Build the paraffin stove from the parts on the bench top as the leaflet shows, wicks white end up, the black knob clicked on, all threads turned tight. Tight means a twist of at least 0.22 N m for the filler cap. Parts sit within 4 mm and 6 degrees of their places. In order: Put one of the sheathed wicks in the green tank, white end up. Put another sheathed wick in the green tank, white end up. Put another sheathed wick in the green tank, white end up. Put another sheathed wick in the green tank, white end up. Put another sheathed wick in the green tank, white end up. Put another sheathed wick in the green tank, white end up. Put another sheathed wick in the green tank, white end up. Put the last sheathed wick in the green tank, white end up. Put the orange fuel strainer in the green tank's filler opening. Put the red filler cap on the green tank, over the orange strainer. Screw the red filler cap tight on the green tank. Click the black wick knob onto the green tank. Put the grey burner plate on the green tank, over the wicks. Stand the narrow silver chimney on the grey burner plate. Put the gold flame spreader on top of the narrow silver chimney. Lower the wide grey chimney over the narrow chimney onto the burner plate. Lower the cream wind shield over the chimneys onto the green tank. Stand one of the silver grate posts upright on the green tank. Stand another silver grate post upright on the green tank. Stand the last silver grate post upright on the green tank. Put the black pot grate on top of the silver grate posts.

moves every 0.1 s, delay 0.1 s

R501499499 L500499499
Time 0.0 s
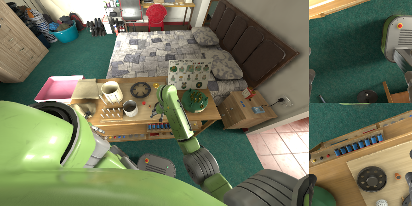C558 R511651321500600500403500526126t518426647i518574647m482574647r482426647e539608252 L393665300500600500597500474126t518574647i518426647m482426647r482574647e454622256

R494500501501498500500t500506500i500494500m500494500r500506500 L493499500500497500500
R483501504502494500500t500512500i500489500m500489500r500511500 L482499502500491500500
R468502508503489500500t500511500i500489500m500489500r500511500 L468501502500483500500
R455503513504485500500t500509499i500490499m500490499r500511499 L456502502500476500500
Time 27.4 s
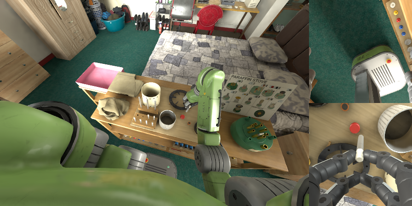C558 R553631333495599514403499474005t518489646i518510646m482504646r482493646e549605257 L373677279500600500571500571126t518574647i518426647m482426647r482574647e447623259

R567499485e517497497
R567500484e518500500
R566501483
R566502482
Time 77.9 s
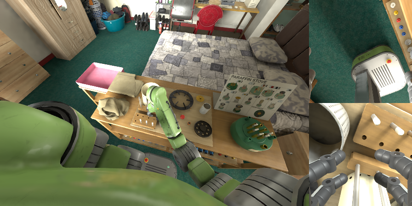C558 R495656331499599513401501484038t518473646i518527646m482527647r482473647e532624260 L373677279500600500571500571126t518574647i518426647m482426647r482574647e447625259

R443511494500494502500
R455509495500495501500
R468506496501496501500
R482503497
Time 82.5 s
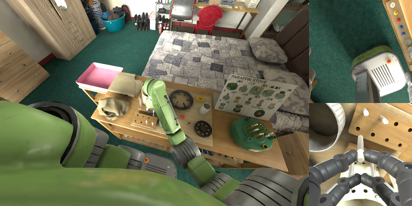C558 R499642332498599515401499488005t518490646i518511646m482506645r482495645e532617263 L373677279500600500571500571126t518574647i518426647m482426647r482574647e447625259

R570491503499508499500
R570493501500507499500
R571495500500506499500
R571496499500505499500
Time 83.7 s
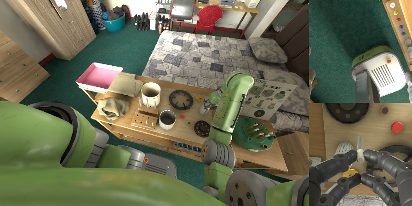C558 R583636333501599514401499512005t518490646i518511646m482506645r482495645e560610261 L373677279500600500571500571126t518574647i518426647m482426647r482574647e446625259

R570499494500505499500
R571499492500505499500
R570500491501505499500
R570500490501505498500
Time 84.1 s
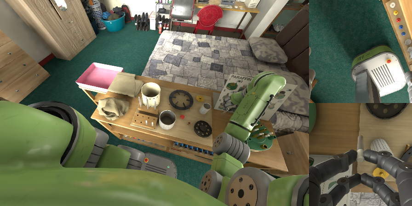C558 R616636331501599513402499519005t518490646i518511646m482506645r482495645e574607266 L373677279500600500571500571126t518574647i518426647m482426647r482574647e446625259

R569499488501506498500
R569499485500509499500
R567499482500512499500
R559499479501514498500
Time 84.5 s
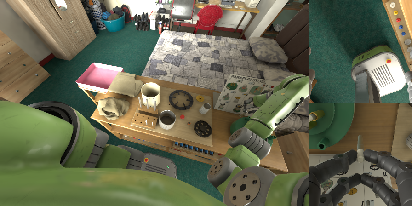C558 R645636326502599513404499528005t518490646i518511646m482506645r482495645e590602270 L373677279500600500571500571126t518574647i518426647m482426647r482574647e446625259

R549499477501515498500
R535499479500513499500
R520499484500510499500
R509500491
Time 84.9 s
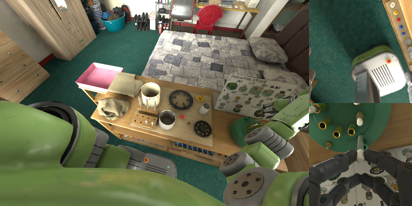C558 R666636318505599512411499546005t518490646i518511646m482506645r482495645e602597269 L373677279500600500571500571126t518574647i518426647m482426647r482574647e446625259

R502499496
hold
Re493480496
hold
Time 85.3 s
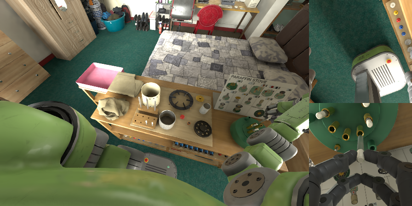C558 R669636315506599512413500550005t518490646i518511646m482506645r482495645e603597268 L373677279500600500571500571126t518574647i518426647m482426647r482574647e446625259

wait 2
R498499500
Re493479496
hold
Re494480496
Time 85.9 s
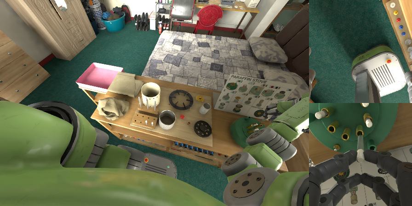C558 R668636316507599512413500550005t518490646i518511646m482506645r482495645e603597268 L373677279500600500571500571126t518574647i518426647m482426647r482574647e446625259

Re494480496
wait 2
R499505499
R500510499
R500512499
R500511499
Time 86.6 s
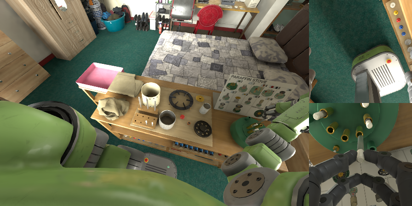C558 R668638316507599512413500550005t518490646i518511646m482506645r482495645e603599268 L373677279500600500571500571126t518574647i518426647m482426647r482574647e446625259

R499510499
R499508498
R499505498
hold
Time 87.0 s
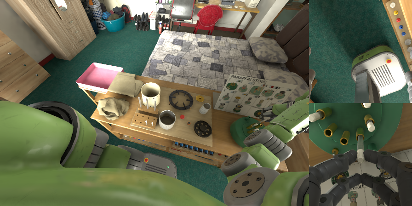C558 R669643316507599512413500550005t518490646i518511646m482506645r482495645e602601267 L373677279500600500571500571126t518574647i518426647m482426647r482574647e446625259

hold
R499499500
R499500500
R499505499
R499511499
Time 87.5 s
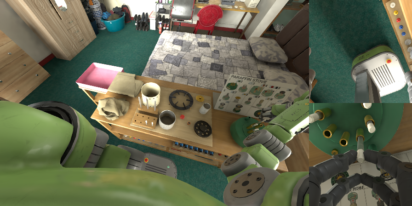C558 R669644316507599512413500550005t518490646i518511646m482506645r482495645e602601267 L373677279500600500571500571126t518574647i518426647m482426647r482574647e446625259

R499514499
R499514499
R499512499
R499511499
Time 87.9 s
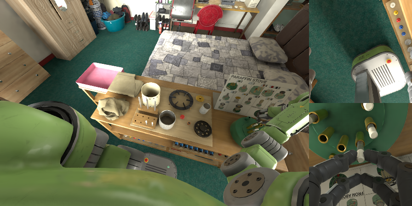C558 R668650316506599512413500550005t518490646i518511646m482506645r482495645e601604267 L373677279500600500571500571126t518574647i518426647m482426647r482574647e446625259

R499505499500501499500
R499501499
hold
hold
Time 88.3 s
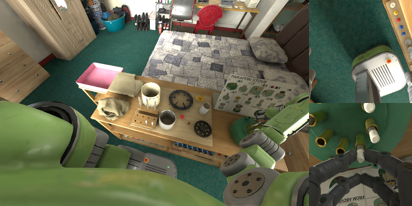C558 R668653315507599511414501551005t518490646i518511646m482506645r482495645e601605266 L373677279500600500571500571126t518574647i518426647m482426647r482574647e446625259

Rt500505498i500492497m500493497r500507497
Rt500499500i500499500m500499500r500501500
R500498499i500501500m500501500r500499500
Rt500499500i500502500m500501500r500498500
Rt500499500i500502500m500502500
Rt500497500i500503500m500503500r500498500
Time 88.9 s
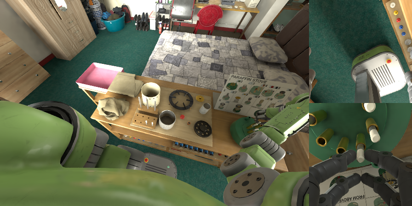C558 R669652315507599511414501551009t518488647i518513646m482508646r482492646e601605267 L373677279500600500571500571126t518574647i518426647m482426647r482574647e446625259

Rt500493500i500507500m500509500r500490500
Rt500494500i500505500m500509501
Rm500508501r500491501
hold
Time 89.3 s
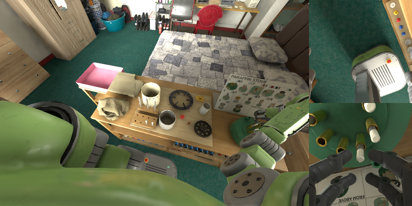C558 R669652315507599511414501551020t518482647i518518646m482514646r482486646e601605267 L373677279500600500571500571126t518574647i518426647m482426647r482574647e446625259

R499496500t500497500i500503500m500505500r500495501
R498485500t500492500i500508500m500509500r500491500
R494474500500499500500
R483468502500498500500m500506500
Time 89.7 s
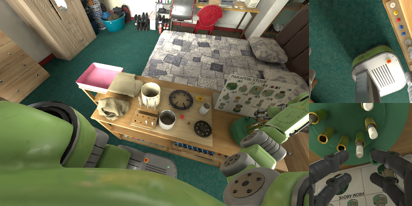C558 R668648316507599512414501551031t518476647i518523647m482523647r482477647e601604267 L373677279500600500571500571126t518574647i518426647m482426647r482574647e446625259

R468469505500496500500
R451480508500494500500
R439492511499492501500
R434498512499492501500
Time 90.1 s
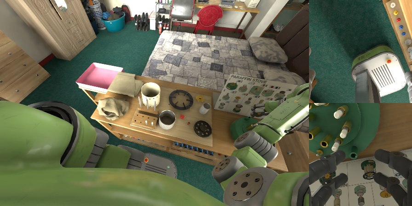C558 R653638318507599513410501544037t518473647i518527647m482527647r482473646e594605267 L373677279500600500571500571126t518574647i518426647m482426647r482574647e446625259

R433498512499492501500
R433499511500491501500
R434500511500491502500
R434502510499492502500
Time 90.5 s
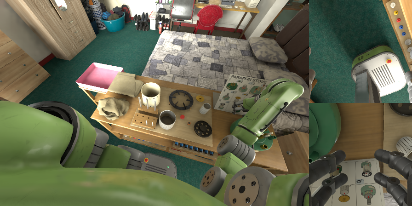C558 R628638323507599513406502535037t518473647i518527647m482527647r482473646e578610264 L373677279500600500571500571126t518574647i518426647m482426647r482574647e446625259

R434503508499493501500
R434504506500493501500
R433506505500493501500
R434507504500493501500
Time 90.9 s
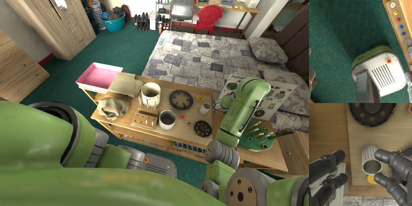C558 R597639327505599514403501523037t518473647i518527647m482527647r482473646e564613260 L373677279500600500571500571126t518574647i518426647m482426647r482574647e446625259

R434508502500494502500
R434510501499494502500
R434511500499494501500
R434511499500492501500
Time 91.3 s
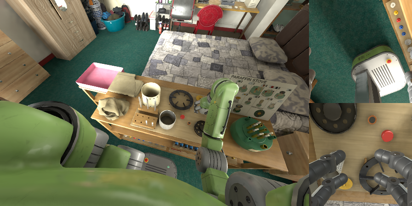C558 R569643329503599513401501514037t518473647i518527647m482527647r482473646e554617255 L373677280500600500571500571126t518574647i518426647m482426647r482574647e446625259

R434511499500490501500
R435512498500490501500
R434513498500491501500
R435513497500491502500
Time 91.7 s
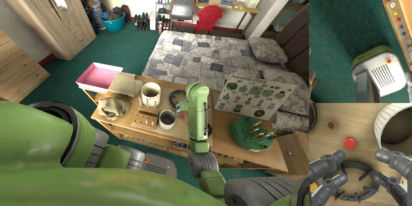C558 R541648329502599514400501501037t518473647i518527647m482527647r482473646e547622253 L373677279500600500571500571126t518574647i518426647m482426647r482574647e446625259

R435514497500491502500
R435514496500491501500
R435514496500491501500
R435514495501492501500
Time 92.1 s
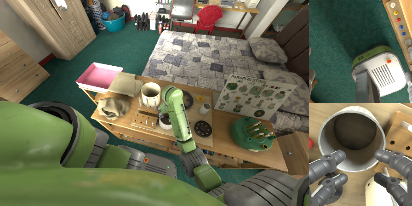C558 R513654328500599513401501488037t518473647i518527647m482527647r482473646e540626255 L373677279500600500571500571126t518574647i518426647m482426647r482574647e446625259

R437513495501492502500
R444512495500493502500
R454510496500494501500
R468507496501496501500
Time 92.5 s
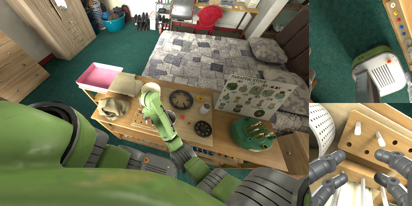C558 R488659326498599513402501478037t518473647i518527647m482527647r482473646e530628259 L373677279500600500571500571126t518574647i518426647m482426647r482574647e447625259

R480505497501497501500
R491502498
hold
R501499499500500501500
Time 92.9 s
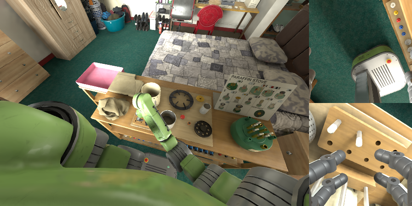C558 R481661326497599513403501474037t518473647i518527647m482527647r482473646e526628261 L373677279500600500571500571126t518574647i518426647m482426647r482574647e447625259

hold
R501503499t500504500i500496500m500496500r500504500
R501512498t500505500i500495500m500495500r500505500
R502519498t500505500i500495500m500495500
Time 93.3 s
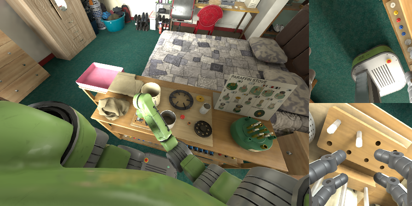C558 R481662326497599513403500474034t518475647i518525647m482525647r482475646e526628260 L373677279500600500571500571126t518574647i518426647m482426647r482574647e447625259

R502521498t500505500i500495500m500495500r500505500
R501517498t500505500i500495500m500495500r500505500
R501509499t500505500i500495500m500495500r500505500
Rt500505500i500495500m500495500r500505500
